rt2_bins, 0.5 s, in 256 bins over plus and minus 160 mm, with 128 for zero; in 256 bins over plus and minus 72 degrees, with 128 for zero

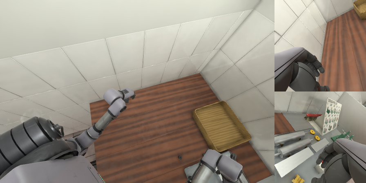R 421 -417 175, 0 0 -100, -15 -99 0, 31, tips 15 24 124, 23 70 125, 5 70 125, -13 70 122, -33 71 110. L 390 290 217, 0 0 -100, -100 0 0, 31, tips 15 -24 125, 23 -70 126, 5 -70 125, -13 -70 121, -33 -71 109. Base. Head 43 63. Camera 206 43 939, 33 31 -89, 68 -73 0

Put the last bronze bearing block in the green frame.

0 130 122 126 128 128 117 171 128 128 128 128 128 128 128 128 128 128 128 128 128 128 128 128 128 128 128 128 128 173 128 128 128 128 128 128 128 128 128 128 128 128 128 128 128 128 128 128 128 128
